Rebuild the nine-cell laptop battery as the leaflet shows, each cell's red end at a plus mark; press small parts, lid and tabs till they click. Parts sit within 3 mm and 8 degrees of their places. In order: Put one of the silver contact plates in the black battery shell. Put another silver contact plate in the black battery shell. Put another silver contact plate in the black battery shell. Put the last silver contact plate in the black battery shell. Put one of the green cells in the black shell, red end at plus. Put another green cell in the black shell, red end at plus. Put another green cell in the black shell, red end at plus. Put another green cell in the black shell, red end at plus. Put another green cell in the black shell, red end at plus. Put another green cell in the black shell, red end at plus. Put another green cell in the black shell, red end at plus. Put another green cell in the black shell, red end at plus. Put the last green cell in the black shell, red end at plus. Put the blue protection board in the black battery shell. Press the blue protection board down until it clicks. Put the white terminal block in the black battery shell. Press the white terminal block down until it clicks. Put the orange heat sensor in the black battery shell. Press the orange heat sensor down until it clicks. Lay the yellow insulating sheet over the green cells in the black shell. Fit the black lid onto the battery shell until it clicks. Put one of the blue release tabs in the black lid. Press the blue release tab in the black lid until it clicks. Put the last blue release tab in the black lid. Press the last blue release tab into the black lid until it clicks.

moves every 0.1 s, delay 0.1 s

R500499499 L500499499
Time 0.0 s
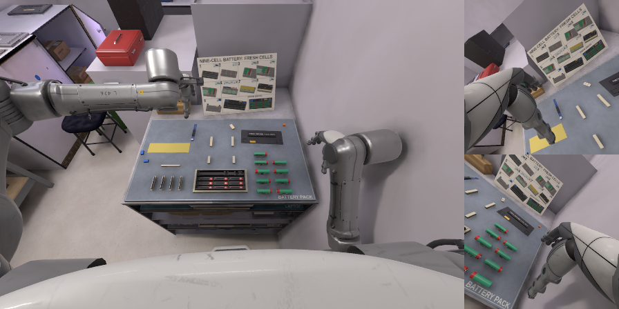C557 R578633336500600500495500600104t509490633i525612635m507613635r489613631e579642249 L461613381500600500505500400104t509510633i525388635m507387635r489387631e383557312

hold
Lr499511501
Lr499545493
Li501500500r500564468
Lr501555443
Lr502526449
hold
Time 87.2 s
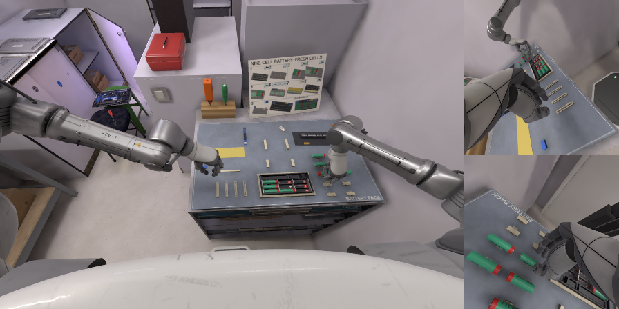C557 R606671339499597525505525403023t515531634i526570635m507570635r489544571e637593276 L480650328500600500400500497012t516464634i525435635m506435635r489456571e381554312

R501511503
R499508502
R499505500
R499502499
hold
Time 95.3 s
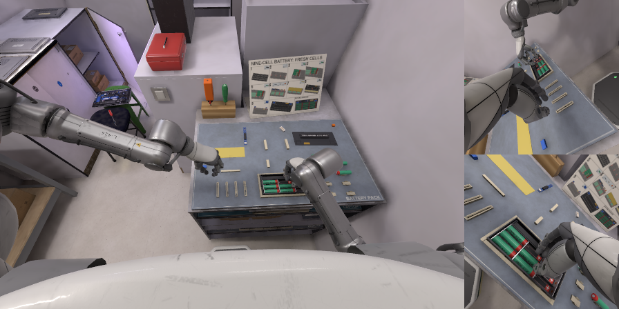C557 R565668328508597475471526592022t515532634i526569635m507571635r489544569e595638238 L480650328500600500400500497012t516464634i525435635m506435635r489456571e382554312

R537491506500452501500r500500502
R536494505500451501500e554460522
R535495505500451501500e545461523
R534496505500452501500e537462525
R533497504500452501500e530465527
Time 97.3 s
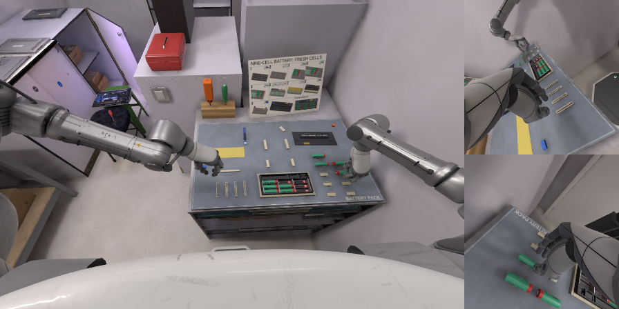C557 R626669340498597525504525403022t515531635i526569635m507570635r489544572e641590271 L480650328500600500400500497012t516464634i525435635m506435635r489456571e381554311

hold
hold
hold
R498498499
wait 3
R504506501500499500500i500501500m500501500
R508513503
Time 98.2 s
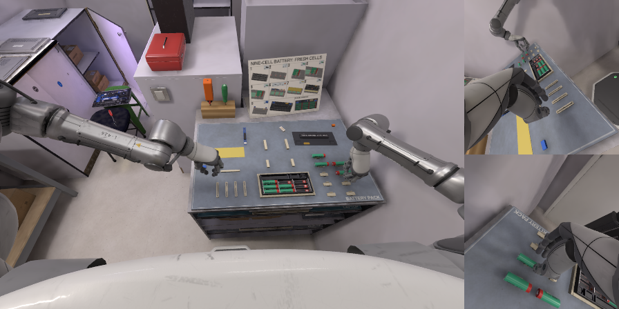C557 R625669340499597525504525403022t515531635i526569635m507570635r489544572e641590271 L480650328500600500400500497012t516464634i525435635m506435635r489456571e381554312

R506514503
R502511503
R499508502
R498505500
hold
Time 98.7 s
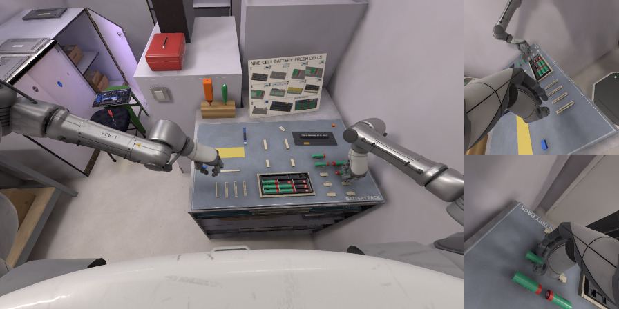C557 R628676341498597525505525403023t515531635i526570635m507571635r489544572e638593273 L480650328500600500400500497012t516464634i525435635m506435635r489456571e381554311

hold
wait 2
Rt500503500i500499500m500498500
Rt501506500i500495500m500495500
R499499499m500495500
Rt501505500i500495500m500495500
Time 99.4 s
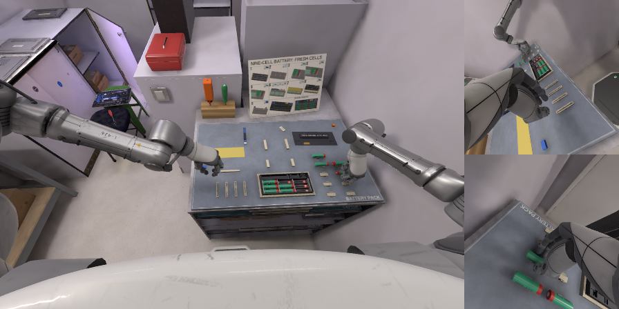C557 R628677342498597525505525403019t516534635i526569635m507569636r489544572e638594273 L480650328500600500400500497012t516464634i525435635m506435635r489456571e381554311

Rt500500499i500495500m500495500
Rt501504498i500499499m500498499
Rt501510497i499497499m500497498r500500498
Rt502517496i499496498m500495497r500500497
R499497499500501500500t502517495i499494498m500494497r500500497
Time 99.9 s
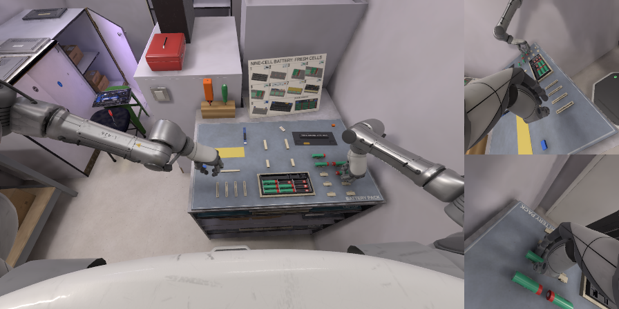C557 R628677342498597525505525403014t516535634i526565635m507565635r489544571e638594274 L480650328500600500400500497012t516464634i525435635m506435635r489456571e381554312

R495486498500508500500t501515495r500500497
R488476497500517501500t501514496i499493498r500500497
R476477496500530502500t500510497r500500497
R464483495499541503500t499503499r500500497
R461489494499545504500t498490504i501503502m500504503r500500505
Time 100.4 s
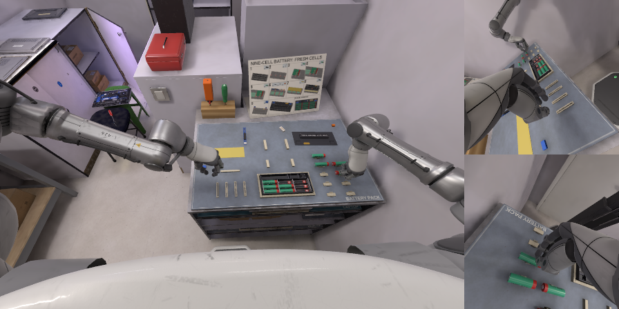C557 R623670341504597525480525405000t519549631i525560634m507559633r489544566e639593272 L480650328500600500400500497012t516464634i525435635m506435635r489456571e381554312

R475495496499530503500t499493504i501500502m500500503
Rt499496503i500498501m500499502
R497499499500502501500t500503501i500494500m500496500r500500502
Rt501504500i500493500m500495500
R499499499t500505498i500497499m500498499
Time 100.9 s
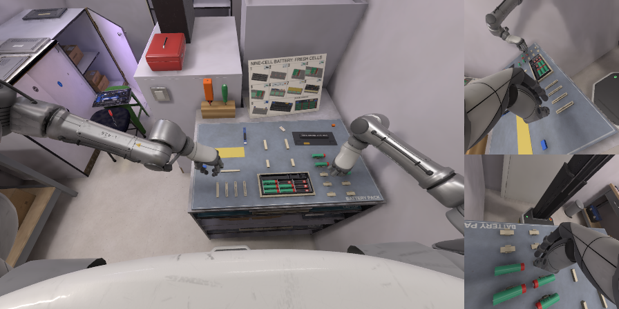C557 R613667340511597521441523422000t517543635i526559636m507559635r489544571e638596269 L480650328500600500400500497012t516464634i525435635m506435635r489456571e381554312

Rt501511497i499494498m500495498r500500497
Rt501514495i498493497m500494497
Rt501511497i498494498r500500497
R505498499500497500500t500505497i498497498m500499499r500500499
R513497499500491499500t499495500i499505500m500507501r500500501
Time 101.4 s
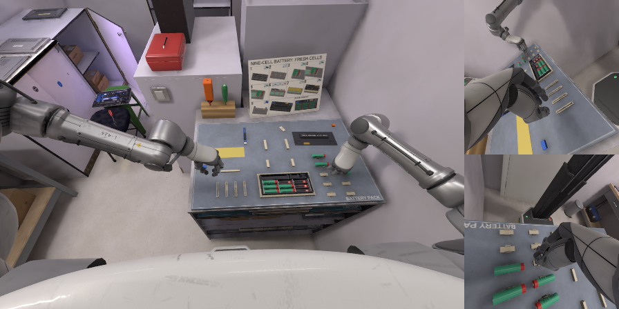C557 R613667340510597521441523422000t518548634i526557636m507555634r489544568e638596269 L480650328500600500400500497012t516464634i525435635m506435635r489456571e381554312

R517498498500482498500t498485500i500510500m500514501r500500503
R518500498500472498500t497484501i500513501m500514501
R517500499501468498500i500510500
R514501499501470497500
R510503499501475497500
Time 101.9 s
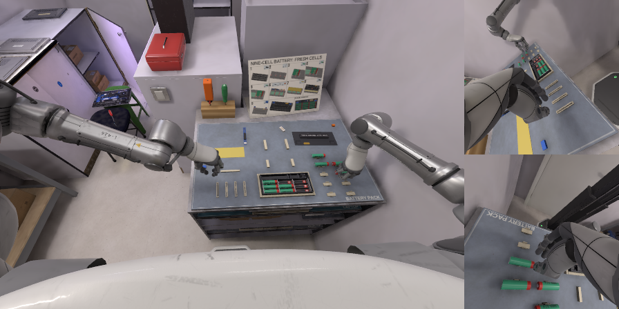C557 R621667340504597524475524406021t516532634i525569636m507569635r489544571e640592271 L480650328500600500400500497012t516464634i525435635m506435635r489456571e381554311

R507504499500481498500
R503503498500489499500
R501501498
R499499499500499500500
R499499499
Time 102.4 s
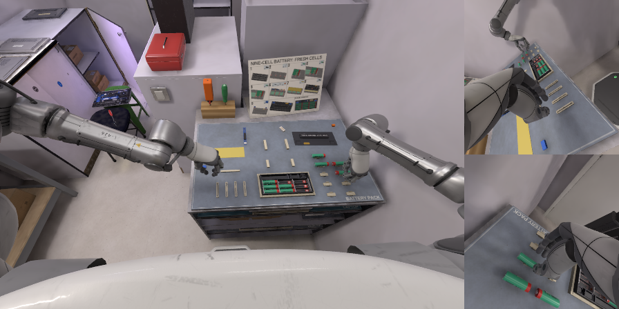C557 R625669339499597525504525403024t515531635i525571636m507570635r489544571e641590271 L480650328500600500400500497012t516464634i525435635m506435635r489456571e381554311

hold
hold
R503503500
R507510502
R506513503
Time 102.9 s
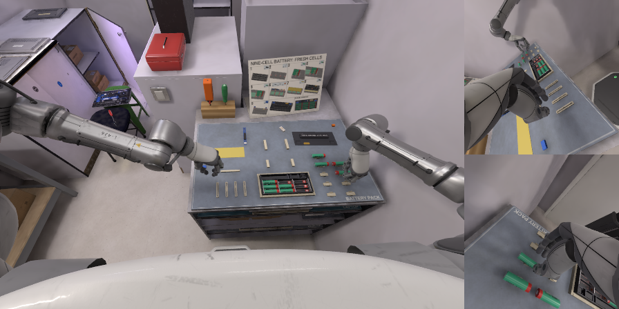C557 R626670340499597525505525403024t515531635i525571636m507570635r489544571e640590272 L480650328500600500400500497012t516464634i525435635m506435635r489456571e381554312

R502512503501500499500
R500509502
R499506500
R499503500
hold
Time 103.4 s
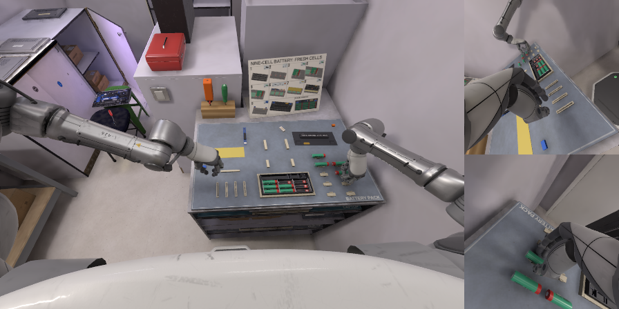C557 R627676341499597525505525403024t515531635i525571636m507570635r489544571e638593273 L480650328500600500400500497012t516464634i525435635m506435635r489456571e381554311

hold
Rt500502500i500499500m500499500
Rt501506500i500495500m500496500
Rt501506500m500495500
Rt501506500i500494500m500495500
Rt500500499i500494500m500495500
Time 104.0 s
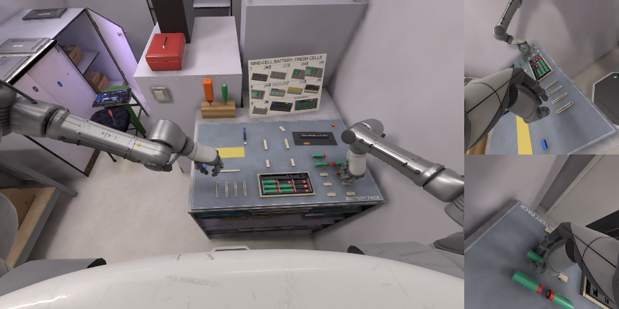C557 R627677342499597525505525403016t516535635i525567636m507566635r489544571e638593273 L480650328500600500400500497012t516464634i525435635m506435635r489456571e381554311

Rt500504499i500498500m500499500
Rt501510497i500497498m499497498r500500499
Rt502516495i499495497m499496497r500500497
R499498499t502517495i499493497m499494497
R496490498500506501500t501515495r500500497
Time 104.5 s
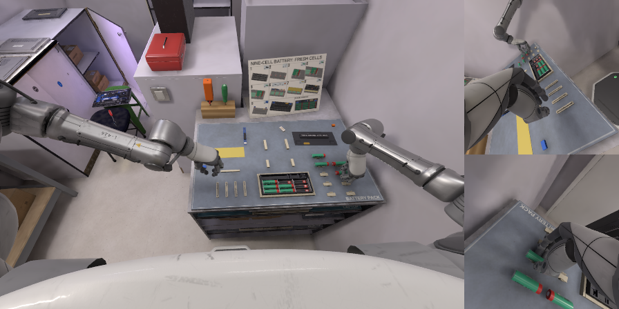C557 R627677342499597525505525403013t516536634i526565635m507565635r489544569e638593273 L480650328500600500400500497012t516464634i525435635m506435635r489456571e381554311

R491478497500514501500t501514496r500500497
R480475496499526501500t501514496r500500497
R467480495499538503500t501514496r500500497
R460488495499546504500t501514496r500501497
R460493495500548504500t501514496r500501497
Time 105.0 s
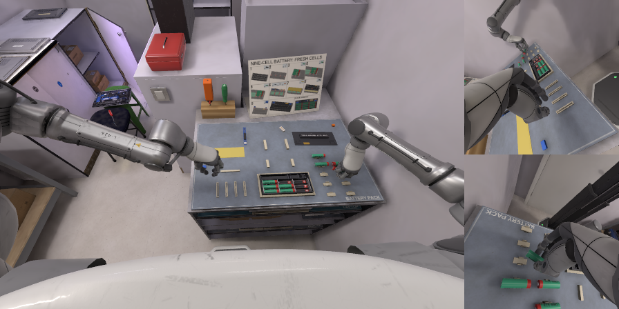C557 R618668340508597523461524411013t516537634i526565635m506565635r489544565e639593271 L480650328500600500400500497012t516464634i525435635m506435635r489456571e381554312

R462495495500549504500t501514496r500501497e494521480
R462496494501549504500t501514495e492524475
R463498494502549504500t501514495r500501498
R463499494503549504500t501514495
R464499495503549503500t501514496r500502499e483531467
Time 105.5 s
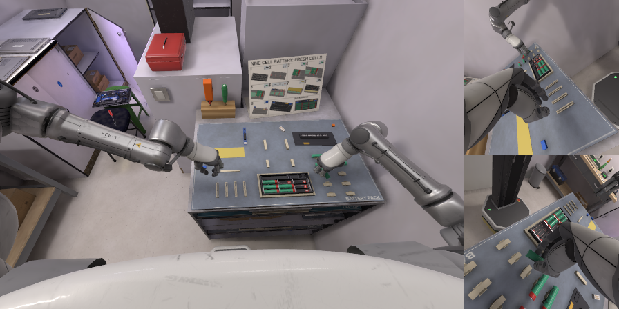C557 R598666338519597512405521477013t516537634i526565635m506565635r489545561e636604259 L480650328500600500400500497012t516464634i525435635m506435635r489456571e381554312

R464499495504548502500t501514496e475536467
R463500495504548501500t501514496e465541468
R463500496505549501500t501514496e453545471
R462501495505549500500t501514495m500493497e440548475
R461501495504549499500t500514495e428546480
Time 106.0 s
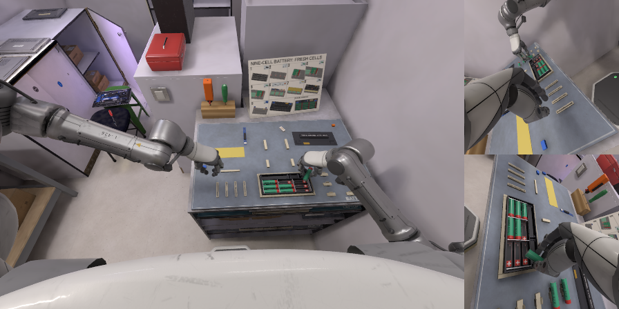C557 R580667335521598499423517562013t516537634i526565635m506565635r489547560e621623243 L480650328500600500400500497012t516464634i525435635m506435635r489456571e381554312

R461502495504547498500t500514495e422540487
R462503495503543498500t500514496i498492498e422532492
R469505496503535497500t500514496
R477507497502526497500t500514496e455512499
R487506497501516498500t500514495e479505501
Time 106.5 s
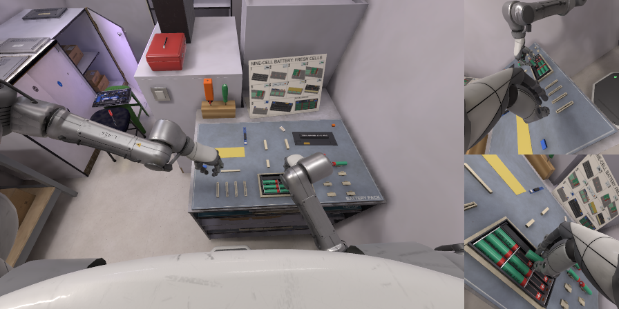C557 R563669333518598488488514598013t516536634i525565636m507565635r489547560e584642235 L480650328500600500400500497012t516464634i525435635m506435635r489456571e382554312

Rt500514495
Rt500514495
R500500499t500514496m500494498
Rt500514496
R500502499t500514496
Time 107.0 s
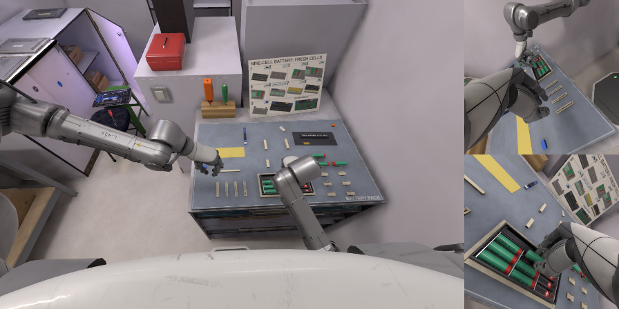C557 R560670332518597487497514599013t516536634i525565636m507565635r489547560e578643235 L480650328500600500400500497012t516464634i525435635m506435635r489456571e382554312

R501507499t500514495
R501508498t500514495
R501505498t500514495
R499503499t500514496
R498501499t500514496
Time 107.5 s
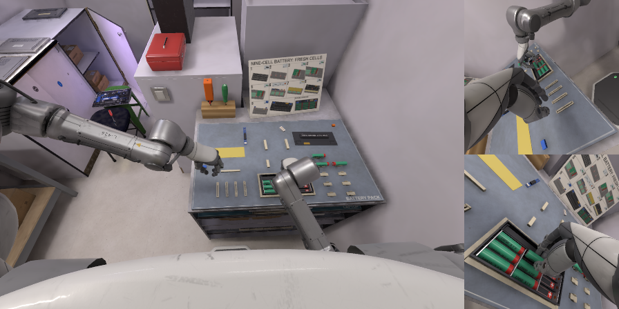C557 R560673332518597487497514599012t516537634i525565636m507565635r489547560e579643234 L480650328500600500400500497012t516464634i525435635m506435635r489456571e382554312

R498499499500500502500t500514496
R498499499500500504500t500514496
R500499499500500506500t500514496
R503500499500500509500t500514496
R503501499500500511500t499514496m499494497
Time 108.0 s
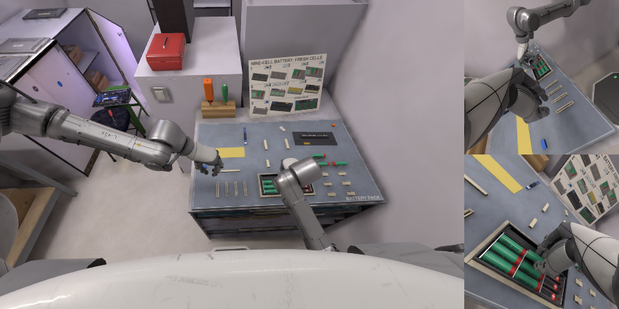C557 R559674332511598487496514599012t516537634i525565636m507565635r489547560e578643233 L480650328500600500400500497012t516464634i525435635m506435635r489456571e382554312

R503500499500500510500t499514495
R502500499500500506500t499514495
R501501499t499514495
R501501499500501499500t499514495
Rt499514496
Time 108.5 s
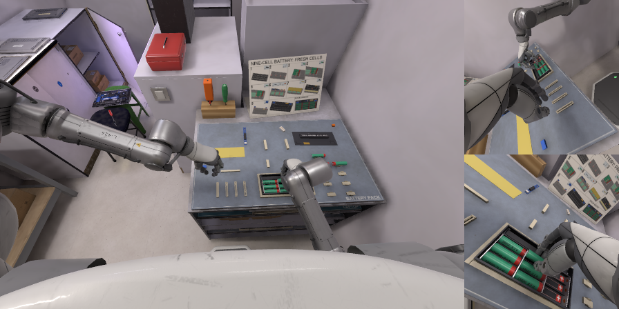C557 R560674332500599486495514599012t516537634i525565636m506565635r489547560e580642232 L480650328500600500400500497012t516464634i525435635m506435635r489456571e382554312

Rt499514496
Rt499514496
Rt499514496
Rt499514496
Rt499514495
R501500499t499514495
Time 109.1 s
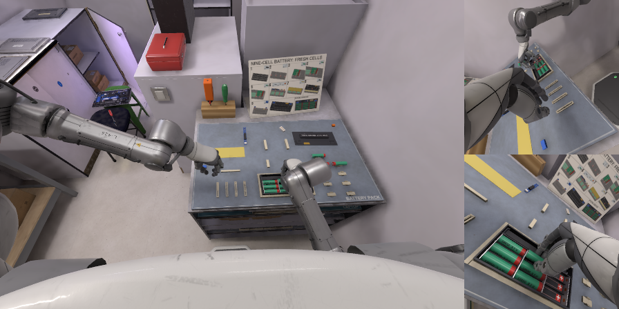C557 R560675332501599486495514599012t516536634i525565636m506564635r489547560e580642232 L480650328500600500400500497012t516464634i525435635m506435635r489456571e382554312

Rt499514495
R501500499t499514496m500495498
Rt498514496
Rt498514496
Rt498514496
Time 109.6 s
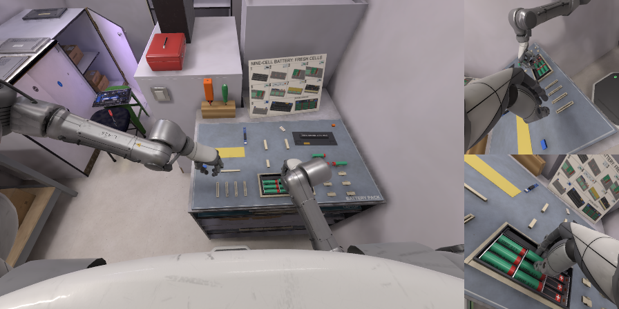C557 R560675332501599486495514599012t516536634i525565636m507564634r489547560e580642232 L480650328500600500400500497012t516464634i525435635m506435635r489456571e382554312

Rt499507498i500497499m500498499
Rt500500499i500501500m499500500
Rt500499500m500501500
Rm500501500
Rt500499500i500501500m500502500
Rt500498500i500502500m500503500
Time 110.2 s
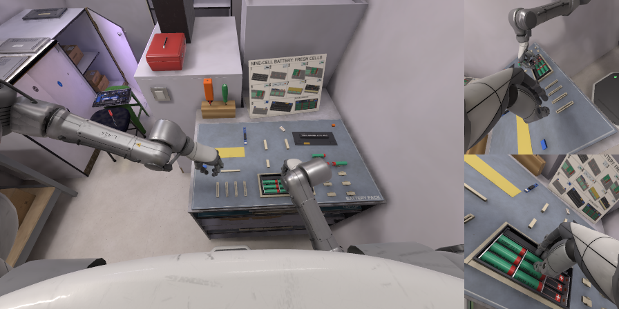C557 R560675332501599486496514599014t516535634i525566636m507565634r489547560e580642232 L480650328500600500400500497012t516464634i525435635m506435635r489456571e382554312

Rt499495500i500504500m500505501
Rt499495500m500505501
Rt499495500i500502500
hold
R503492501t500501500m501503501
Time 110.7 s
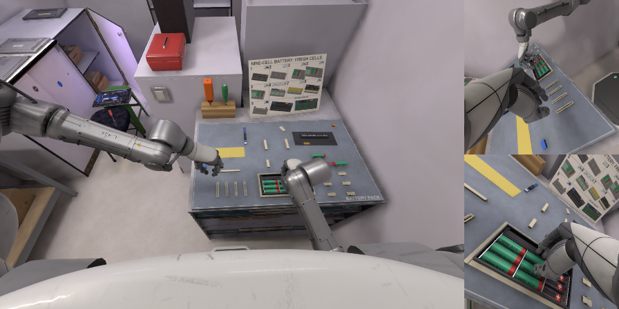C557 R560675332501599486496514599023t515530634i525570636m506568634r489547560e580642232 L480650328500600500400500497012t516464634i525435635m506435635r489456571e382554312

R508480503501500500500
R521475508503500500500m501500500r500499503
R537480514505499500500m500499500r500497506
R549488518505500501500r500497507
R554494520506500501500r500498507
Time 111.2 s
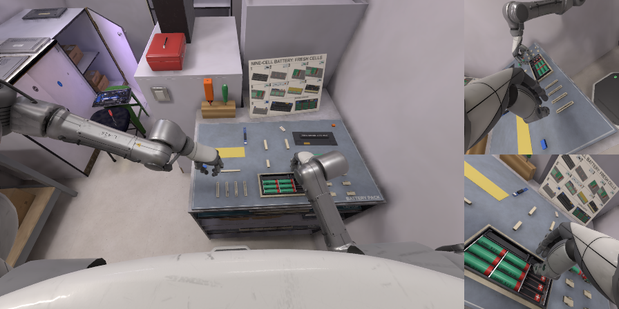C557 R572666337501600491495509599022t515532634i525570636m507570635r489545564e586641235 L480650328500600500400500497012t516464634i525435635m506435635r489456571e382554312

R555498521507500500500r500499505
R554500521508500500500
R550502520507500500500r500500502
R546504518506501500500
R536506514505501500500
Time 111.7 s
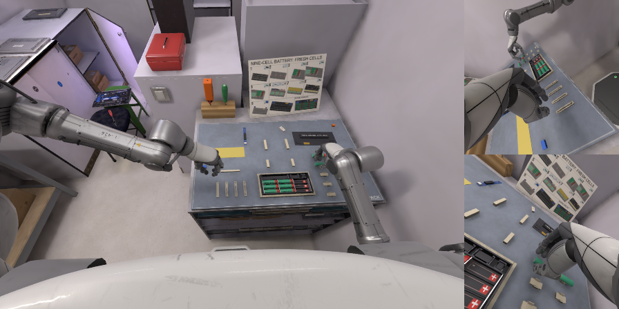C557 R599666349500600502495498600022t515532634i525570636m507570635r489543571e602635237 L480650328500600500400500497012t516464634i525435635m506435635r489456571e381554312

R525509509504500500500
R514509504
hold
R500500499501500499500
hold
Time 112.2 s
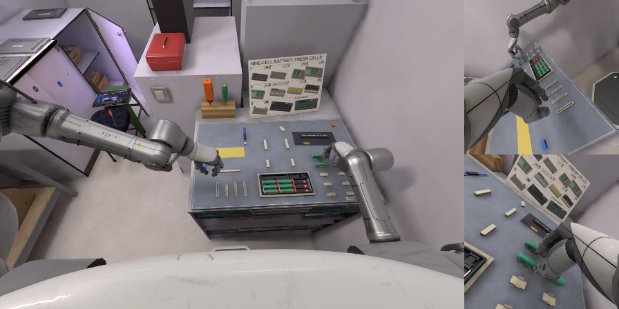C557 R609669353499600507495493600022t515532634i525570636m507570635r489543571e606633239 L480650328500600500400500497012t516464634i525435635m506435635r489456571e381554312

Rt500499500i501501500m500501500
R496503499t500498500i501502500m500502500
R491510499
R491513500i500501500
R495513500
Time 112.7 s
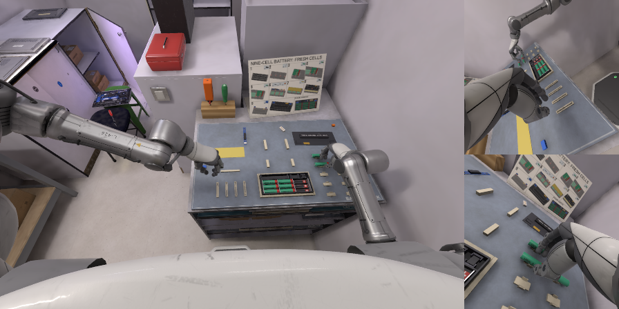C557 R607673353500600507495493600025t515530634i526571636m507571635r489543571e605634238 L480650328500600500400500497012t516464634i525435635m506435635r489456571e381554312

R498510500
R499507499
R500503499
R500501499
hold
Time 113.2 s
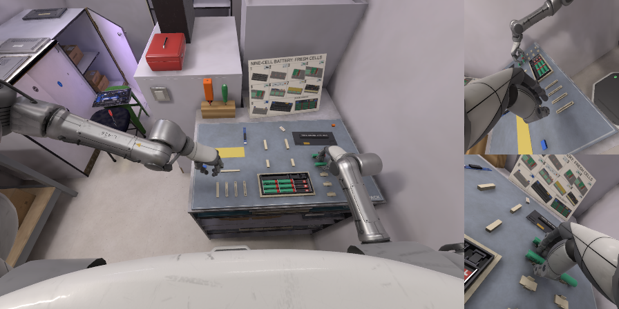C557 R606677354500600507495493600026t515530634i526571636m507572635r489543571e603635238 L480650328500600500400500497012t516464634i525435635m506435635r489456571e381554312

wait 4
R499498499
hold
hold
Ri500499500
Rt501504500i500496500m500497500
Rt501505500i500494500m500495500
Ri500494500
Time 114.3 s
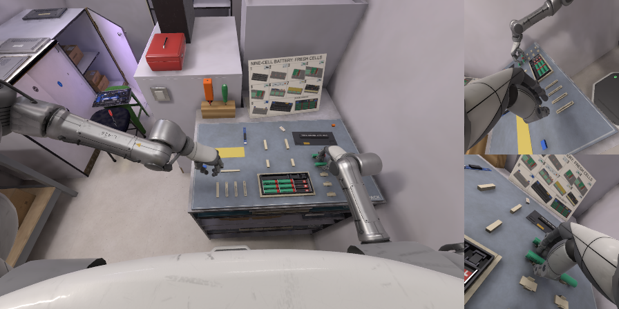C557 R606677354500600507495493600024t515530634i526570636m507571635r489543571e602635238 L480650328500600500400500497012t516464634i525435635m506435635r489456571e382554312

Rt501504500i500494500m500495500
Rt500499500i500494500m500495500
Ri500499499m500495500
Rt500502500i499497499m499500500
Rt501510498i499496499m499499499r500500499
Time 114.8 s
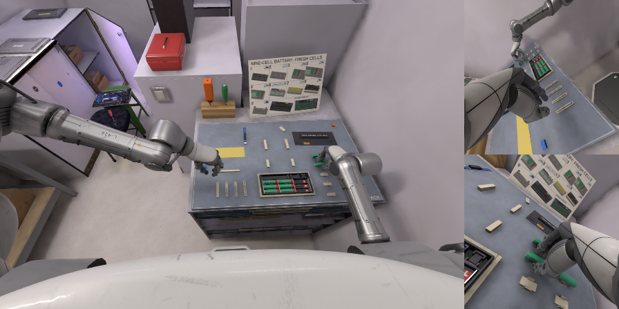C557 R606677354500600507495493600015t516532634i526564636m507564636r489543571e603635238 L480650328500600500400500497012t516464634i525435635m506435635r489456571e382554312

Rt502515496i499493498m499497498r500500497
Rt502516495i499492497m500494497
R498491497499501499500t501515496i498490497m500493497r500500497
R495477495497501498500t501514496r500500497
R484472485493501497500t501514496r500500497
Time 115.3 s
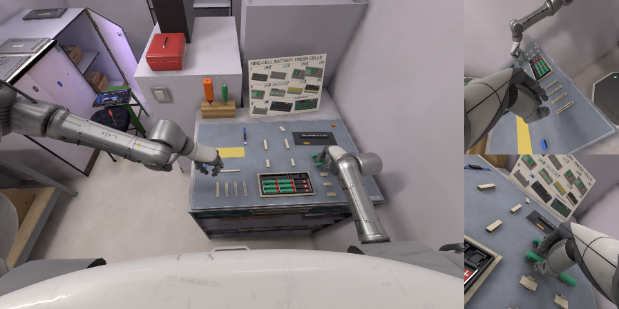C557 R606676353500600506495494600013t516535634i526564636m507564635r489543568e602635238 L480650328500600500400500497012t516464634i525435635m506435635r489456571e381554312

R470478471489502495500t501515496i498491497r500500497
R461487461485502493500t501515496r500501497
R457494458483501492500t501515495r500501497
R458499460483501492500t501515495r500501497
R463503463485501494500t501515495
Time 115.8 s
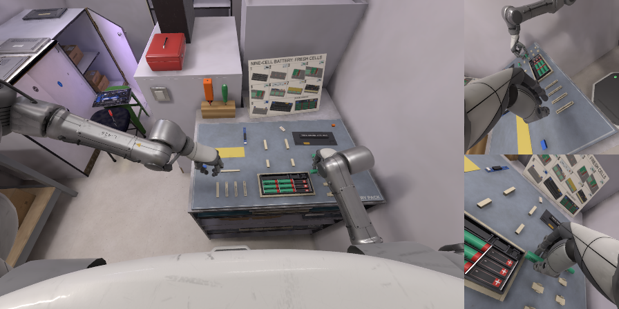C557 R591667338510598486499514599012t516535635i526563636m507564635r489544563e599636237 L480650328500600500400500497012t516464634i525435635m506435635r489456571e382554312

R470507470487500496500t501515495r500501498
R479510479490500497500t501515495
R488508488494500498500t501515495r500502499
R495504495t501515496
Rt501515496
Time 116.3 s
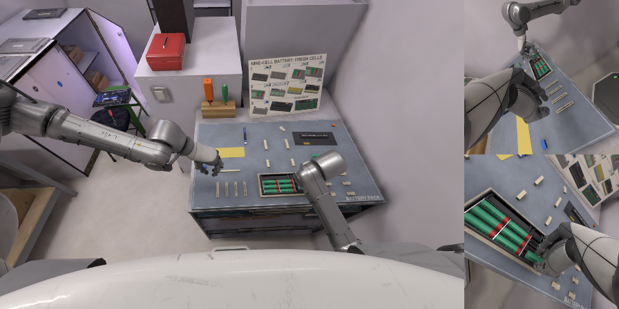C557 R578670323518593467502533594012t516535634i526563636m507564635r489546561e592639236 L480650328500600500400500497012t516464634i525435635m506435635r489456571e382554312

Rt500515496m500495498
Rt500515495
R500502499t500515495
R500506498t500515495
R500508498t500515495
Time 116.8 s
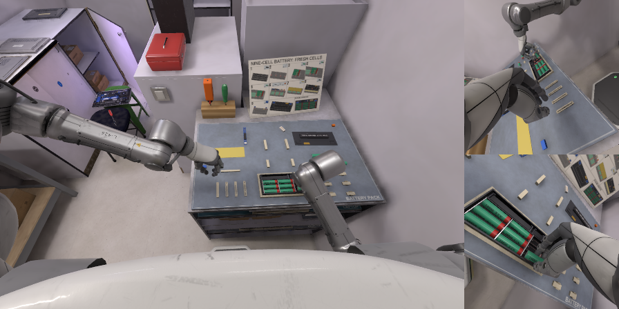C557 R578671323518593467502534594012t516535634i526563636m507564635r489547560e592639236 L480650328500600500400500497012t516464634i525435635m506435635r489456571e382554312

R500506499t500515495
R499503499t500515495
R497501499t500515496
R497500499500500501500t500515496
R498499499500500503500t500515495
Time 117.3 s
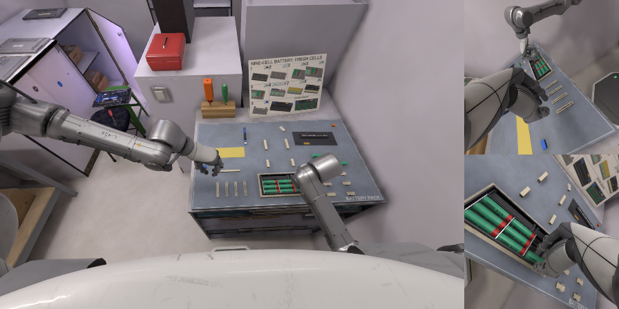C557 R577674323518593467502534594012t516535634i526563636m507564635r489547560e591639235 L480650328500600500400500497012t516464634i525435635m506435635r489456571e382554312

R500499499500500506500t500515495
R502499499500500510500t500515495
R502500499500500511500t500515495
R502500499500500510500t500515495
R502501499500500506500t500515495
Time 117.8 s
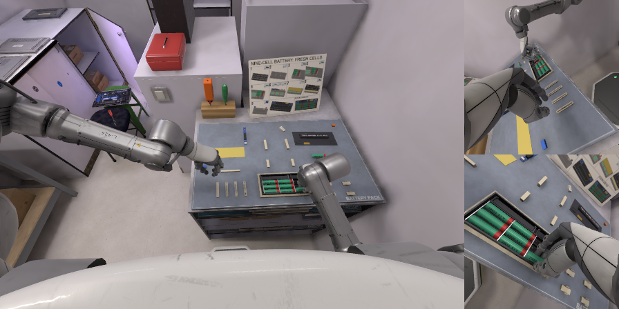C557 R577674323506594466497534594012t516535634i526563636m507564635r489547560e592639233 L480650328500600500400500497012t516464634i525435635m506435635r489456571e382554312

R501502499t500515495
R500502499500500499500t500515495
Rt500515495
Rt499515495
Rt499515495
